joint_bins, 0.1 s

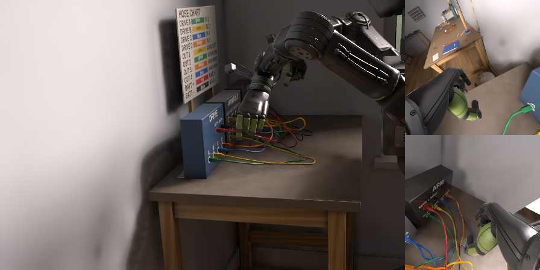R joints 139 51 -122 118 -92 109 -33, 426 -326 189, 25 0 -97, 1 -100 0, 26, tips 16 19 107, 17 75 108, 6 43 74, -10 40 66, -21 39 60. L joints 132 27 -126 107 -83 98 -20, 469 214 138, 23 0 -97, 1 -100 1, 26, tips 16 -19 106, 16 -75 108, 6 -43 74, -10 -40 66, -22 -40 59. Torso joints 257. Base. Camera 137 1486 504, 32 -91 -26, -95 -31 -7

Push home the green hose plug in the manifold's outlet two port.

done
